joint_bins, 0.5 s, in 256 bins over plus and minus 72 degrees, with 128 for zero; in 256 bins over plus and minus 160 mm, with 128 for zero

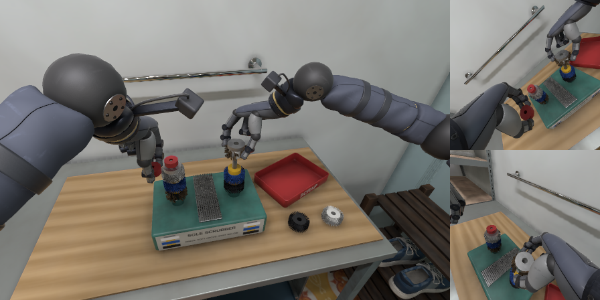R joints 85 15 -69 87 -109 67 -124, 570 107 237, -17 40 -90, 92 39 0, 48, tips 15 14 124, 24 76 125, 6 78 125, -10 40 60, -21 40 54. L joints 116 73 -91 116 87 -77 34, 492 298 282, 0 0 -100, -98 20 0, 24, tips 14 -26 124, 24 -65 125, 7 -66 125, -10 -43 56, -22 -42 51. Torso joints 626. Base. Camera 131 268 576, 77 -23 -60, -29 -96 0

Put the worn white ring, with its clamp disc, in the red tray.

126 143 129 137 125 130 135 88 128 128 128 128 128 128 128 128 128 127 129 126 128 129 126 128 128 128 128 128 128 128 25 128 128 128 128 128 128 128 128 128 128 128 128 128 128 128 128 128 128 128
